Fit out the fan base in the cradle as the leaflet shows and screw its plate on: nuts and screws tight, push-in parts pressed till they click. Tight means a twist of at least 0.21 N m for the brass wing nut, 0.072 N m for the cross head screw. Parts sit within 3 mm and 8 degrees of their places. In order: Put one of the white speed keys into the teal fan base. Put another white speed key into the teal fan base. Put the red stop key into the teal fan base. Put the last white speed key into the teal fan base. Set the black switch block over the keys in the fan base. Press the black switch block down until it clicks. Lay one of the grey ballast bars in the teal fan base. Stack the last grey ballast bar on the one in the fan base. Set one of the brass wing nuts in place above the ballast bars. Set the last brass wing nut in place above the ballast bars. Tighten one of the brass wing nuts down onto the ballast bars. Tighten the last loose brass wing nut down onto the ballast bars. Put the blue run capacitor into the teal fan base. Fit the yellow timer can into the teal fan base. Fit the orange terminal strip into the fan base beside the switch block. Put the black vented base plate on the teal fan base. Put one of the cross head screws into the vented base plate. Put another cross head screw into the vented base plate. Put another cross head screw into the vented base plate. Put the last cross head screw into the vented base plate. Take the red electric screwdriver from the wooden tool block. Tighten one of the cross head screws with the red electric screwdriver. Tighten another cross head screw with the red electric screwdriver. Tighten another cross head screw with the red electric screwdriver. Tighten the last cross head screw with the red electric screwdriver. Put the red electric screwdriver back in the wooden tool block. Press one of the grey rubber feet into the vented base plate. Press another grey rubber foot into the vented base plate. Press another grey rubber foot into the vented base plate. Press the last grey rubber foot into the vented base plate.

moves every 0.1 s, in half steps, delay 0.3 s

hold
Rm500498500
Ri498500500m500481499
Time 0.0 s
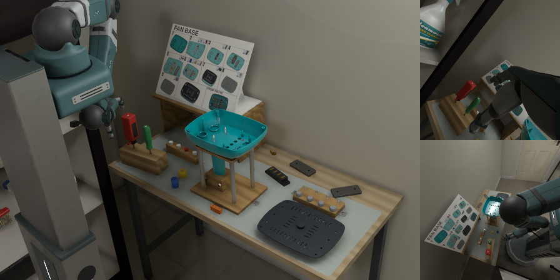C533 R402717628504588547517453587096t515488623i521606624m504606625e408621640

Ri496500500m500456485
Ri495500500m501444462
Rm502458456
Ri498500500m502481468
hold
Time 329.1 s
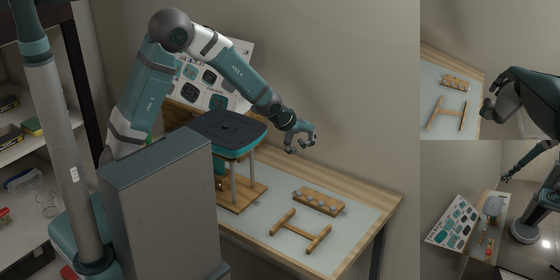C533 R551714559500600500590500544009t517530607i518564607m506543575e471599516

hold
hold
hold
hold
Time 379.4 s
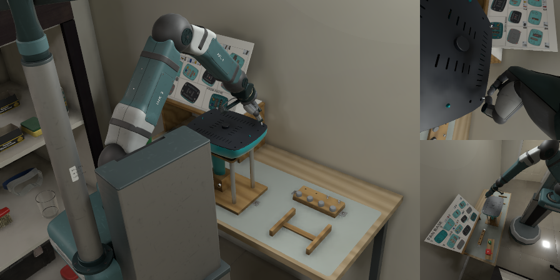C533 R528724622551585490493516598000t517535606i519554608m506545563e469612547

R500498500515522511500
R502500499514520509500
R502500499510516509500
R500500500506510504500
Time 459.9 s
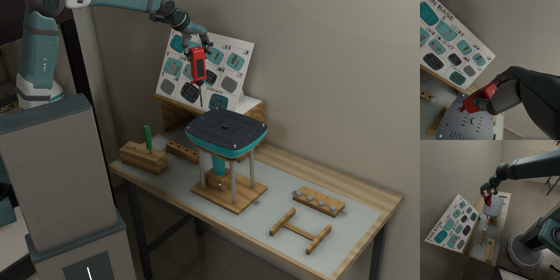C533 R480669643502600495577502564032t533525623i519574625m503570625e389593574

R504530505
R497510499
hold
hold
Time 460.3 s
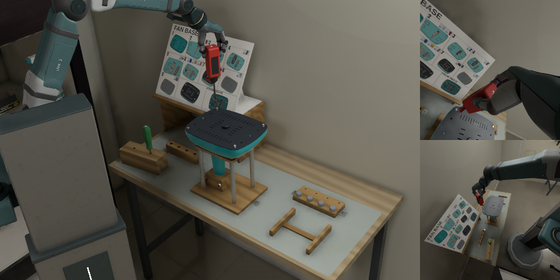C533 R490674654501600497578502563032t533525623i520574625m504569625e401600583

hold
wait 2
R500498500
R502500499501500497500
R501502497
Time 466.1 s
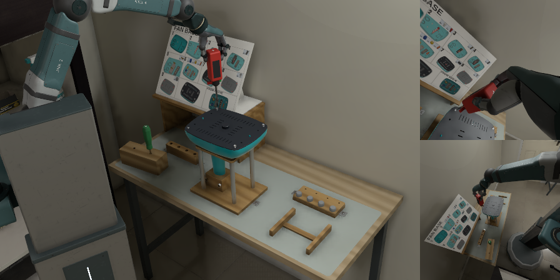C533 R491677654503600497577500564031t533525623i519574625m503569625e401600583

R498504501
hold
hold
R500496500
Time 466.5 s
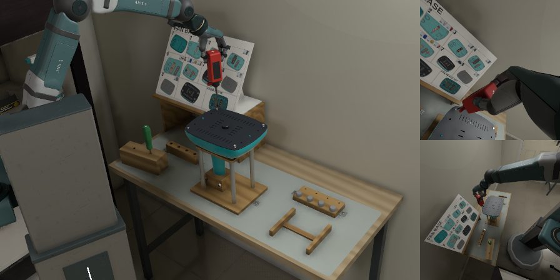C533 R491678653503600497577499564031t533525623i519574625m503569625e401600583

R500490500500500500500
R500488500
hold
R500494500
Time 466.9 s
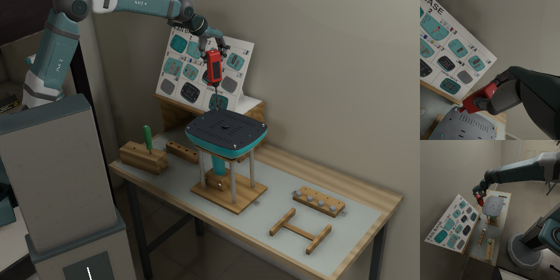C533 R491678654503600497577500564031t533525623i519574625m503569625e401600583

hold
Rt494528490
hold
R497496499
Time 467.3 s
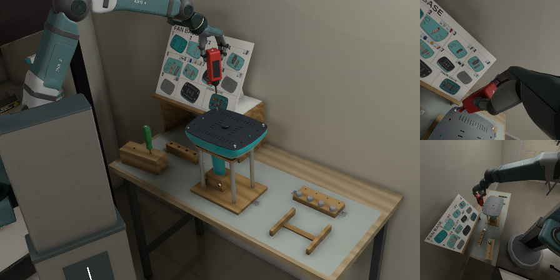C533 R491676654503600497577499564031t533525623i519574625m503569625e401600583

hold
hold
R500498500
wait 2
R498498501
hold
R498502501
R498504501
R498504501
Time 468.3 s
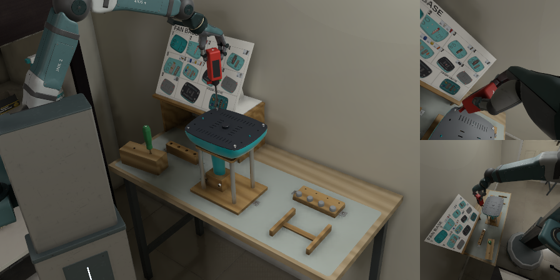C533 R491676654503600497577499564031t534525623i519574625m503569625e401600583

R500504500
R500504500
R500504500
hold
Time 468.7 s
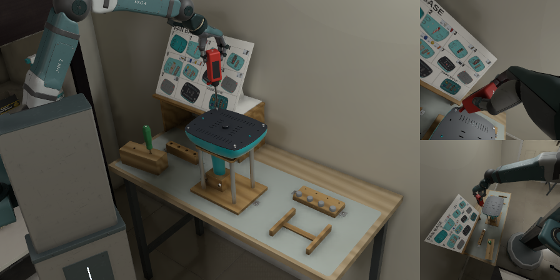C533 R491677654503600497577499564031t534525623i519574625m503569625e401600583

hold
R500498500
R500492500t495528490
R500488500
R499488498
hold
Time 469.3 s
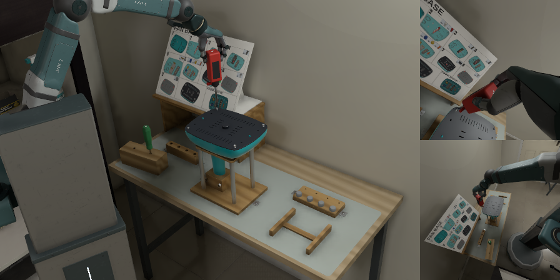C533 R491678654503600497577499564031t534525623i519574625m503569625e401600583

R500496500
hold
hold
hold
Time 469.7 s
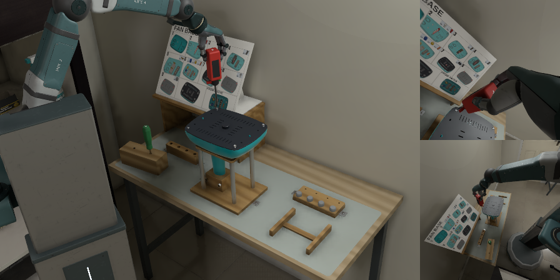C533 R491676654503600497577499564031t534525623i519574625m503569625e401600583

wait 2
R499498496
R500500494
R500502494
R501504497
R500504500
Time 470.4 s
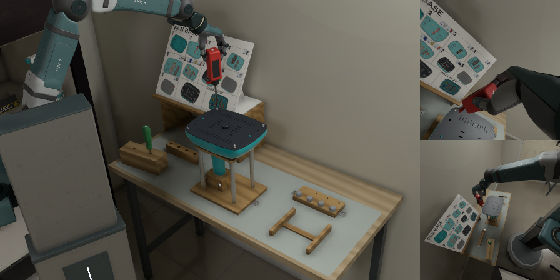C533 R491676653503600497577499564031t534525623i519574625m503569625e401600583

R500504500
R500504500
R500502500
R498502501
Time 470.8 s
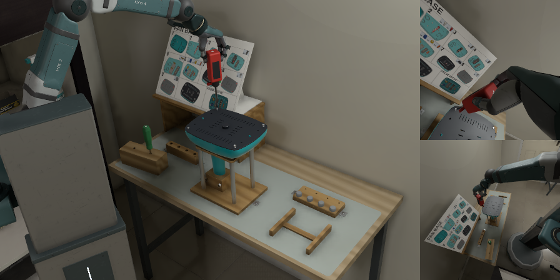C533 R491678653503600497577499564031t534525623i519574625m503569625e401600583

hold
hold
hold
R501506497
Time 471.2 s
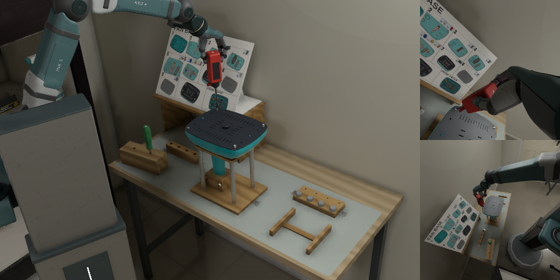C533 R491678653503600497577499564031t534526623i519574625m503569625e401600583

R501512497t495528490m500492498
R499514498
R500516500
hold
hold
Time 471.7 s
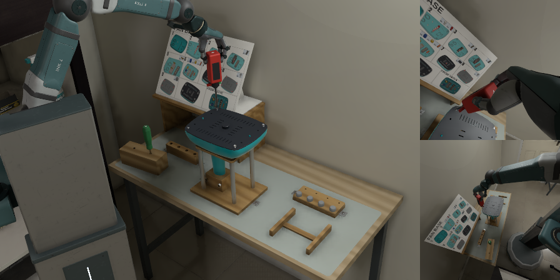C533 R491679653504600497577499564031t534526623i519574625m503569625e401600583

hold
hold
hold
hold
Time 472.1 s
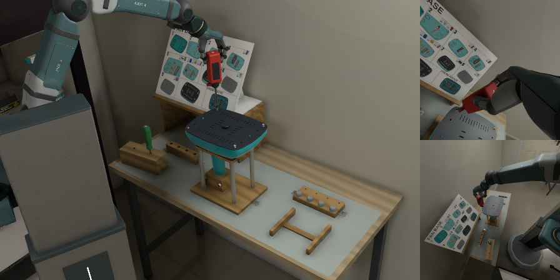C533 R491679653504600498577498564030t535526622i519574625m503569626e401600583

Rt497527490
Ri501487498
Rt496527491m501493498
Rt494526492m501494498
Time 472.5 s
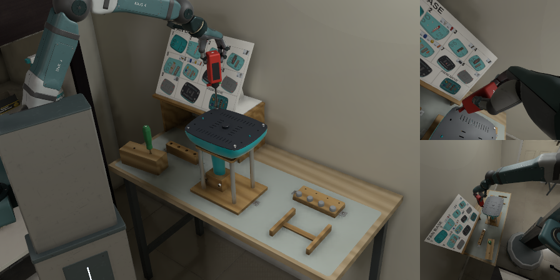C533 R491679653504600498577498564030t535526622i519574625m503569626e401600583

Rt493524492
hold
R499512498
hold
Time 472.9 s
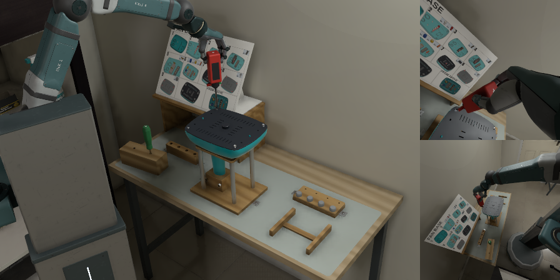C533 R491679653504600498577498564029t537529621i519576626m503569626e401600583

hold
hold
hold
hold
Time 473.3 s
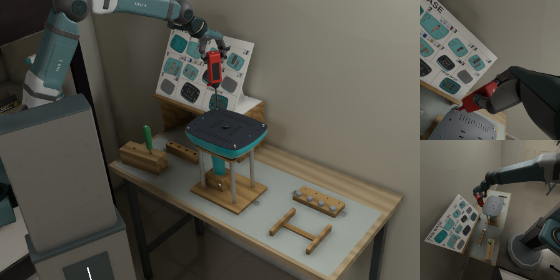C533 R491679653504600498577498564029t537529621i519576626m503570626e401600583

hold
hold
R499510498
hold
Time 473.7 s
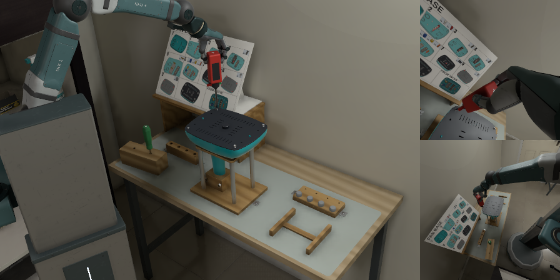C533 R491679653504600498577498564029t537529621i519576626m503570626e401600583

R499510498
R499510498499502503500
R501510497
hold
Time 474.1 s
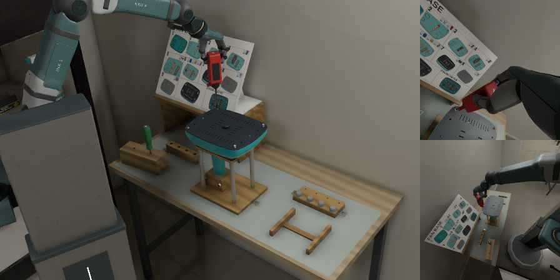C533 R491679653504600498577498564029t537529621i519576626m503570626e401600583

R499510498
R499510498499502503500
hold
R499510498
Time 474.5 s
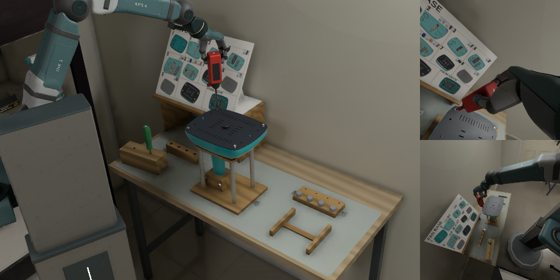C533 R491679653504600498577498563029t537529621i519576626m503570626e402600583

hold
R499510498
R499510498501502502500
R499510498
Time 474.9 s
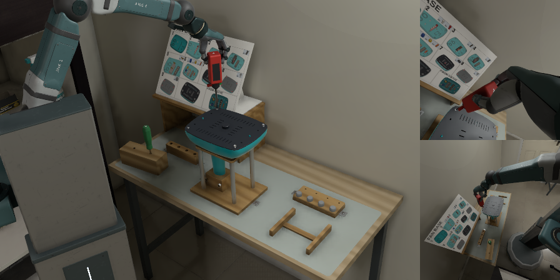C533 R491680653503600498578498563029t537529621i519576626m503570626e402600583

hold
R499510498
hold
R499510498499502503500
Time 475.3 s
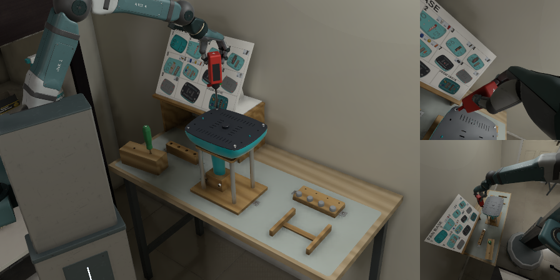C533 R491680652504600499578498562029t537529621i519576626m503570626e402600583

R501510497
R503510497
R503510497499502503500
hold
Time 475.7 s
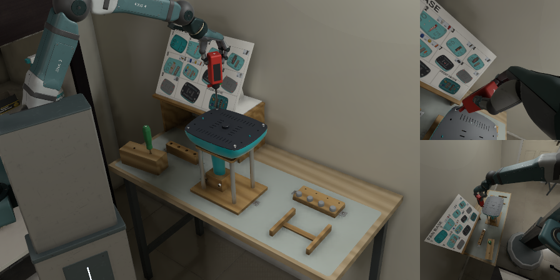C533 R491680652503600499579498562031t534528622i520577626m503572626e401600583

R503500501500500500500t504527490i500486498
Rt508528490i499488498
Rt511529489
Ri499488498
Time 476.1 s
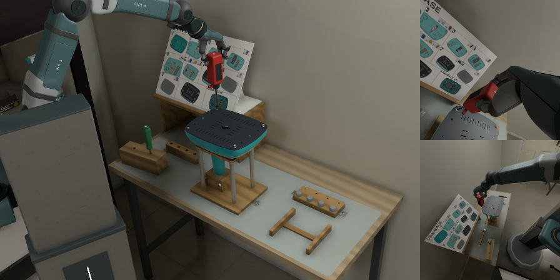C533 R490679653503600499578498562036t524524624i521575626m504575627e401600583

Rt511529489i500488498
Rt498513498i500495499m500494498
R507502491497498499500t493514498i499488498m501490497
R506500493493492498500t495525493i499481495m501486495
R505498496492490497500t499531490i499477494m500485495
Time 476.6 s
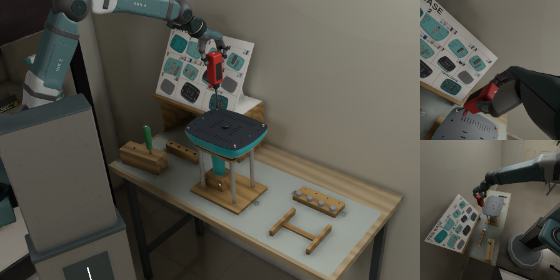C533 R490679654503600499578498563036t523524624i522575626m504576627e401600583

R501496502494490496500t501532489i499480495
R495494504496492495500
R494490507497492497500t502532489
R497486503497494497500
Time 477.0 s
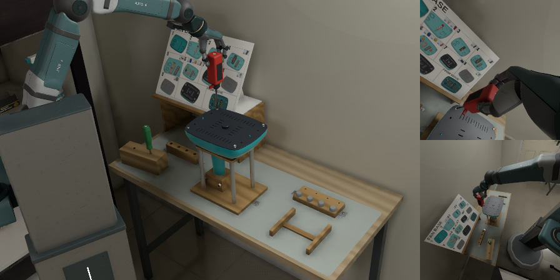C533 R491679653505600495574500567036t519523625i521573626m504575626e402600584

R500486500
hold
hold
hold
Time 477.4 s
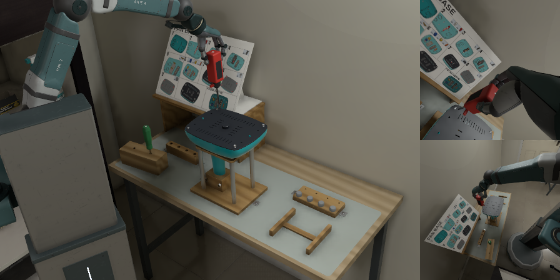C533 R490678654507599492570501571036t521523624i520574626m503574626e401600584

R510476492500504500500
R522456480502508499500
R548458458502514499500
R570476436501520502500
